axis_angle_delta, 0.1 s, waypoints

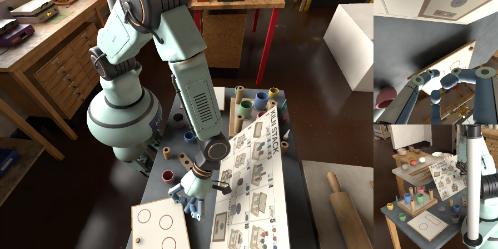R 301 -379 71, -27 -46 -85, -40 -75 53, 9, tips 0 1 146, 16 9 109, -16 9 109. Base. Camera 386 -554 705, -18 62 -76, 98 18 -9

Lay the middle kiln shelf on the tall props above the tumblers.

position: 0.5 0.1 -3.5; gripper: 1.0; thumb: 0.0 -0.1 0.1; index: 0.0 0.0 -0.1; middle: 0.0 0.0 0.0
base: -0.1 0.0 0.0
